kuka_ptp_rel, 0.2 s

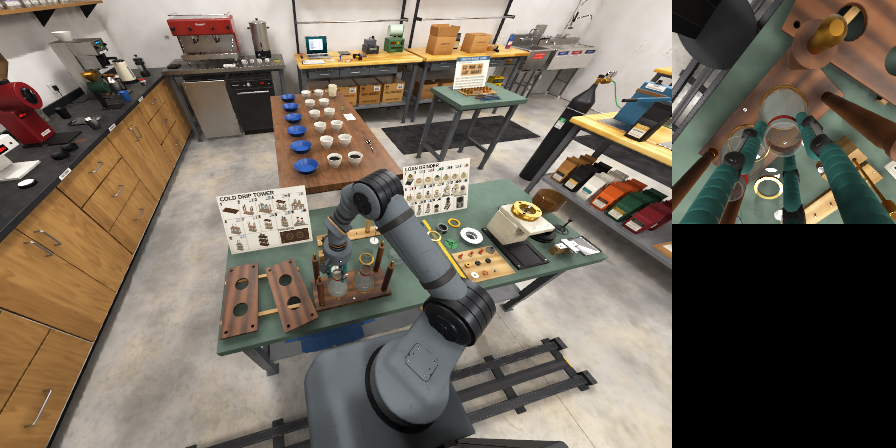R joints 59 -86 53 103 -7 28 24, 476 35 148, 0 0 -100, 7 100 0, 47. Torso joints 879. Base. Camera 18 151 953, 66 -16 -73, -23 -97 0

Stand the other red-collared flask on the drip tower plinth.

PTP_REL {A1 0.05, A2 -0.09, A3 1.15, A4 -0.17, A5 0.29, A6 -1.13, A7 0.35}
GRIP(40.9)
